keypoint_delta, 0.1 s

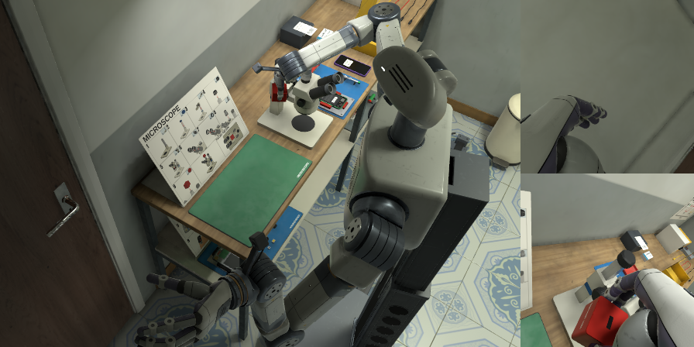R 108 1150 1241, -2 100 0, -3 0 100, 44, tips 15 17 124, 23 76 125, 6 76 125, -10 43 56, -22 41 51. L -148 761 314, -98 -17 0, -6 35 94, 96, tips 15 12 123, 21 -106 124, 4 -106 125, -13 -107 122, -28 -104 102. Base. Camera 2241, 3 79 61, 100 -4 0

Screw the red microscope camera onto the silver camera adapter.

R528475530491500517510500487t503531492i499484497m500485496r500500500l501500500 L500500500 B500500500
